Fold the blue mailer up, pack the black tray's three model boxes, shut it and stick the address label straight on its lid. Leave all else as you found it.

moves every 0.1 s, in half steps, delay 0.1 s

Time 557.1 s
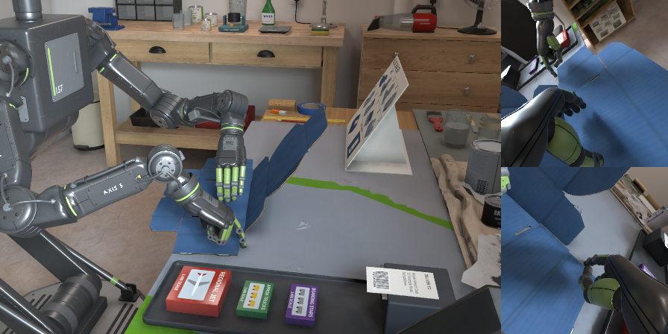C522 R480644497493600500600507506000t533578595i529612621m505541564r490537559l478537554e387614480 L483640562500600502504498600079t515500624i521406626m504405625r488405621l472404607e437610637

R478500502
R477498500i500497501
R477498500i500496501
R488488501
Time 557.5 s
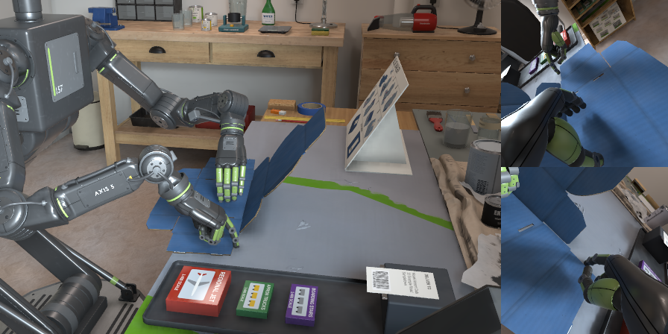C522 R475644497494600500600506506000t533578595i529612620m505541564r490537559l478537554e383615479 L483640562500600502504498600079t515500624i521406626m504405625r488405621l472404607e437610637

R496476501i500497501
R502468501
R504468501i500501500
R504470501
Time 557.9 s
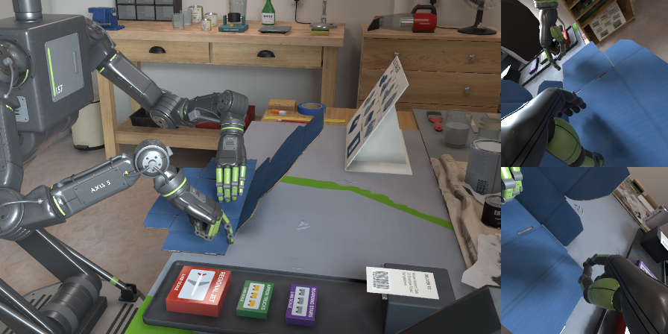C522 R474640497493600500600507506000t533578595i529608622m505541564r490537559l478537554e383614478 L483640562500600502504498600079t515500624i521406626m504405625r488405621l472404607e437610637

R502472501
R501480502
hold
hold
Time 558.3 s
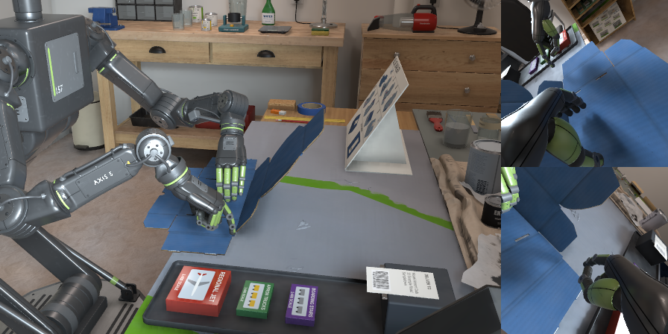C522 R475635496493600500600507506000t533578595i529610621m505541564r490537559l478537554e386613477 L483640562500600502504498600079t515500624i521406626m504405625r488405621l472404607e437610637

hold
R469502500502488491500 L495502504500502500500
R437504499505476482500 L491508505500506500500
R422504497506472478500 L485512506500506500500
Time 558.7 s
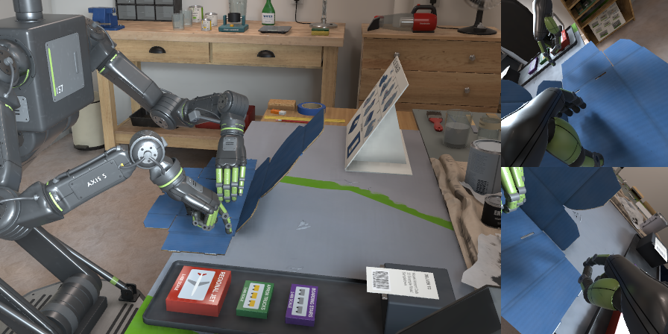C522 R471636496497600500599503512000t533578595i529610621m505541564r490537559l478537554e382613476 L483641563500600502505498600079t515500624i521406626m504405625r488405621l472404607e437610637

R427504498508472475500 L485512506499506498500
R432506500508472477500 L489510505499506498500
R432506500506472478500 L491510505500506500500
R434508502509472479500e405478493 L495510505
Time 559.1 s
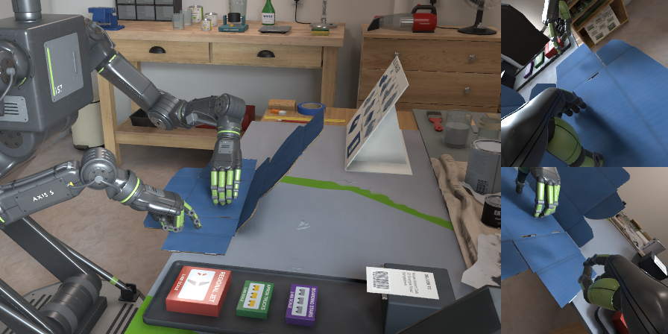C522 R456637496515599507593484532000t533578595i529610621m505541564r490537559l478537554e358611470 L481643563501600501510499600079t515500624i521406626m503406625r488405621l472404607e436611638

R435510506511472480500 L499510504
R438510507511472480500 L503510503
R438512509513472480500 L505508503m501500501
R441514510515472481500 L507508502m501500501
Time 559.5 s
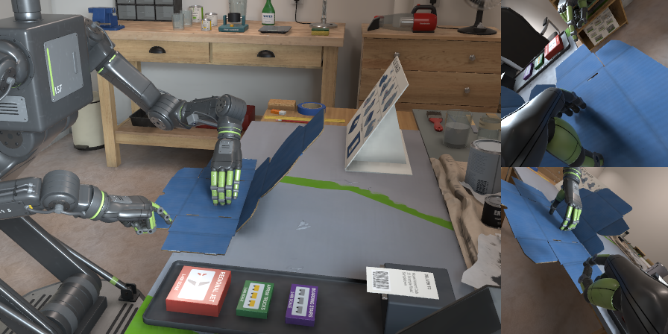C522 R442639497527594518581467549000t533578595i529610621m505541564r490537559l478537554e338606469 L481643563501600500511500599079t515500624i521406626m504406625r488405621l472404607e436611638

R443514512516472483500 L507508502
R444514514516472483500
R445516518515472481500 Lm498499501
R448514521515474481500
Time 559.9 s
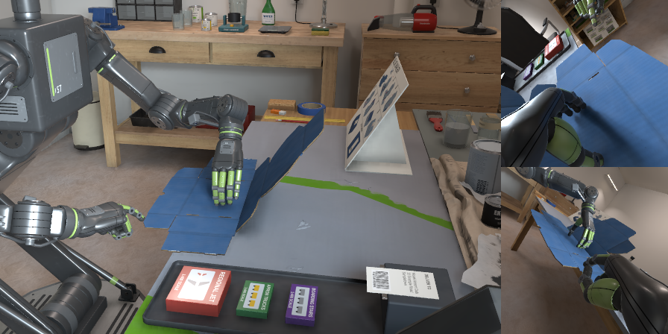C522 R430642500535587535564451559000t533578595i529610621m505541564r490537559l478537554e327607477 L482643563501600500511500599079t515500624i521406626m506406625r488405621l472404607e436611638

R451516526515474481500
R462524544514482484500
R475532565515492487500 Lm497499502
R486536583515502487500
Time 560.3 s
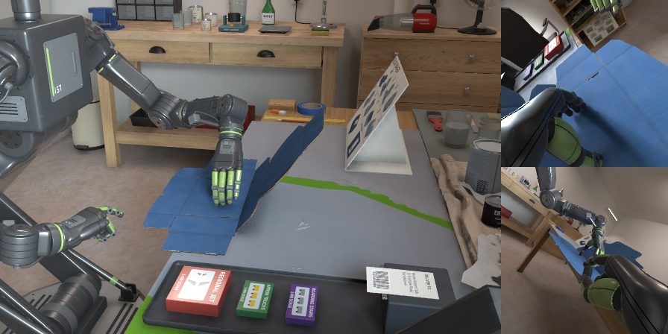C522 R420646508540577549548437561000t533578595i529610621m505541564r490537559l478537554e323612486 L481643563501600500511500599079t515500624i521406626m506406625r488405621l472404607e436611638

R495540593515506487500
R498542596513508488500 Lm497498501
R500542596514510490500
R507542593512508490500
